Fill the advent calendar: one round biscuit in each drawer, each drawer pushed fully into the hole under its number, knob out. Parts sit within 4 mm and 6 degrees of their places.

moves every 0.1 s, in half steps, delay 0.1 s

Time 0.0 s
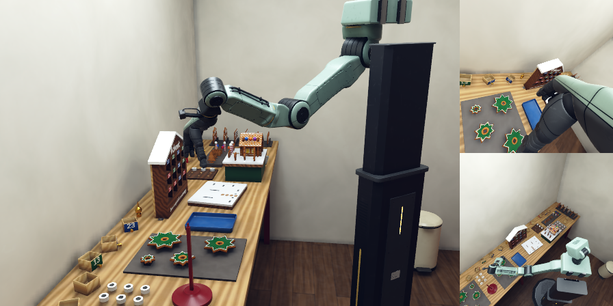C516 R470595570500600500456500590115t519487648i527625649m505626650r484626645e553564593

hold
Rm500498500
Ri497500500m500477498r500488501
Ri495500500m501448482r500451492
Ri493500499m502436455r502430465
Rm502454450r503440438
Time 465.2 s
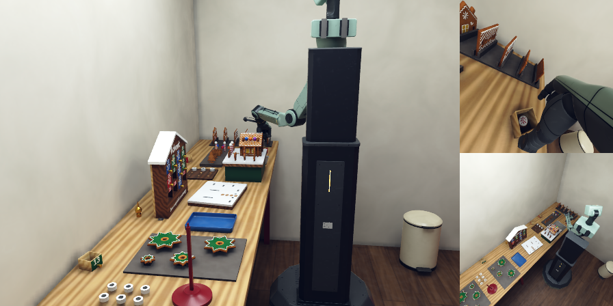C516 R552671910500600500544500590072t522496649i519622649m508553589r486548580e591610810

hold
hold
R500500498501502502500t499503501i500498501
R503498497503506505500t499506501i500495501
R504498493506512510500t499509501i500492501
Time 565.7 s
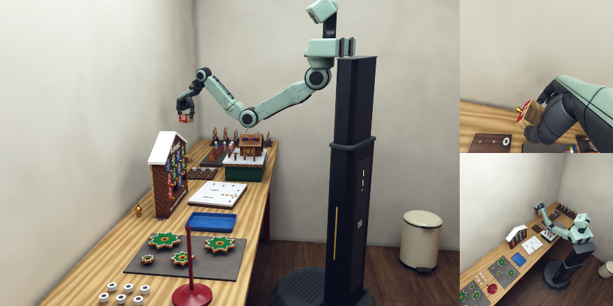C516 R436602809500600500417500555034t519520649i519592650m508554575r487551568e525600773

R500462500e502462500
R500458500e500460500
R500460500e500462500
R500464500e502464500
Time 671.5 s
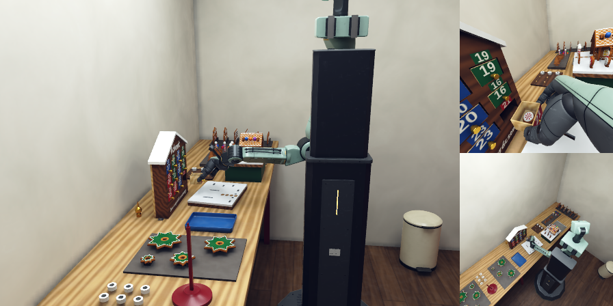C516 R460664722429570503504500600034t520519649i519590650m508554576r486551567e588625695

R487502503501498504500
R485504502502498509500
R487508503501500513500
R489508503501502515500
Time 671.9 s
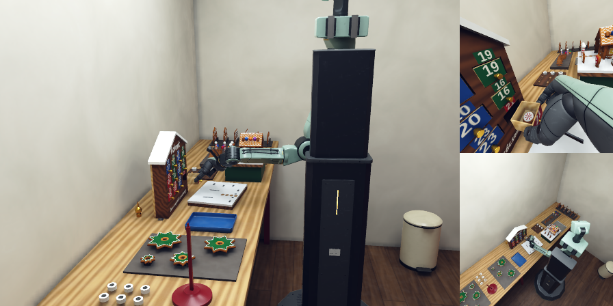C516 R456665722427568503503499600034t520519649i519590650m508554576r486551567e586624695

R491506502502500511500
R493502502
R495502503500500502500
R495504503
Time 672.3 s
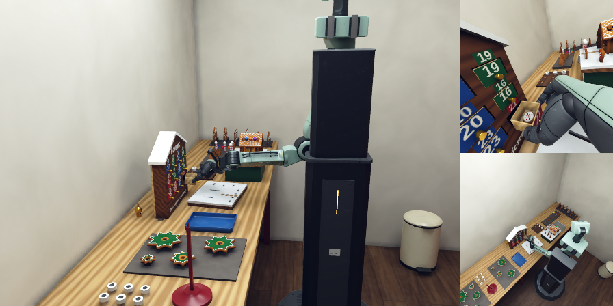C516 R454666723422562504503498600034t520519649i519590650m508554576r486551567e585624695

R495502505499500498500
R492498506499502494500
R487494503500504490500
R482492500499506485500
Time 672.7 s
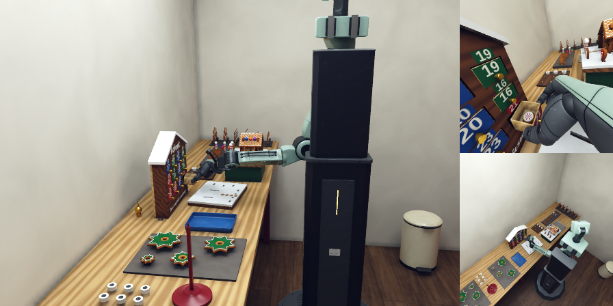C516 R452666724423564504504499600034t519519649i519590650m508554576r486551567e583623696

R478494499499510487500
R474494498500514492500
R474496498499514494500
R476498498500510498500
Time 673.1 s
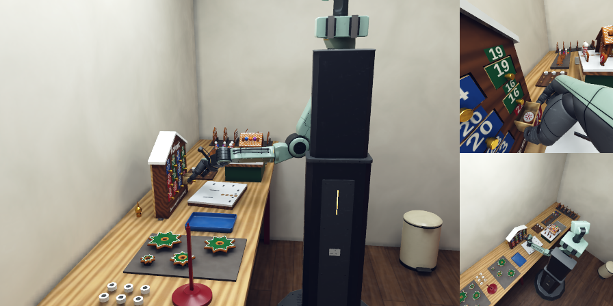C516 R448665724429570509511499599034t519519649i519590650m508554576r486551567e573619694

R486498499500506500500
hold
hold
hold
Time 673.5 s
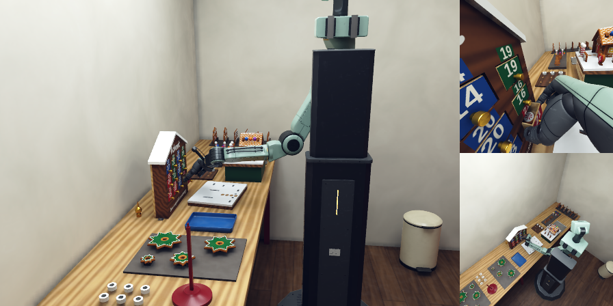C516 R445665724430571512516499599034t519519649i519590650m508554576r486551567e568616693

hold
hold
Rt500510499i501490499
R500500500t499500500i500499500
Rt500499500i500501500
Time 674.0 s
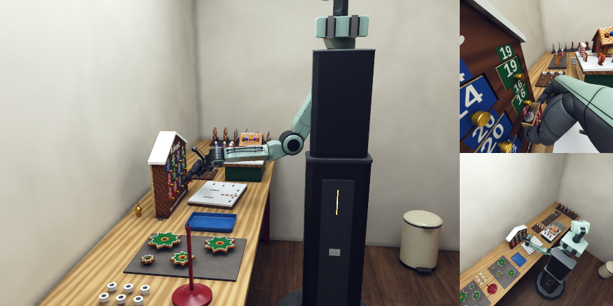C516 R445665724430571512516499599034t519519649i519590650m508554576r486551567e568616693

hold
Rt500499500i500501500
Rt500499500
Rt500495500i500505500m500500501r500500501
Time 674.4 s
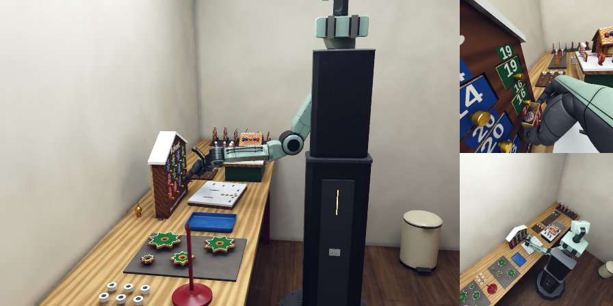C516 R445665723430571512516499599038t519516649i519592650m508554576r486551567e567616693

Ri500507500m500499506r500498506
Rt500498500i500505500m500500507r500499506
Rm500500507r500499507
R506500499t500501500m500500507r500499506
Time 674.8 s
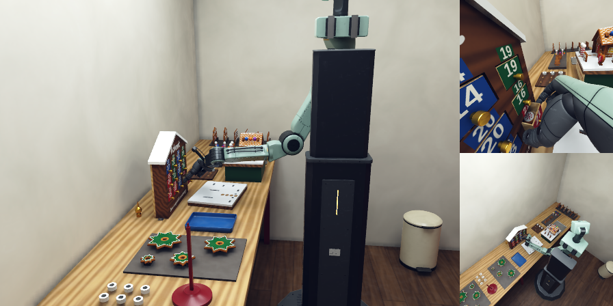C516 R445665723430571512516499599044t519513649i519598650m508553583r487549573e567616693

R517500498r500499505
R526498494496496501500m500499504r500500503
R531492489485488502500r500500502
R528490480485488502500
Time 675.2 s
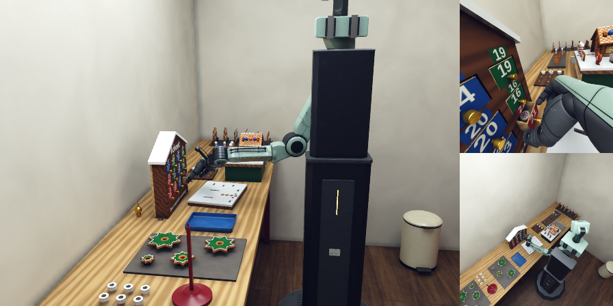C516 R449664722430571508514502599043t519513649i519598650m508552589r487549579e572618693

R511494472494494501500
R494500468498498500500
R482500473
R477500484
